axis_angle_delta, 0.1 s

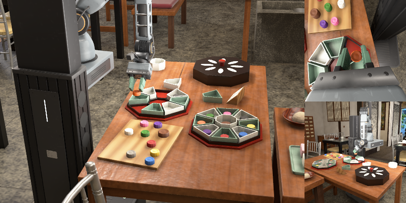R 69 -252 97, -71 -6 -70, -8 100 0, 32. Base. Camera -1519 -919 834, 85 32 -42, 34 -94 -2

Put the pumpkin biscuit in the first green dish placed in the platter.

position: 3.4 0.7 -1.4; rotation: 0.04 -0.31 0.95 1.6; gripper: 3.0
base: 0.0 0.0 0.0
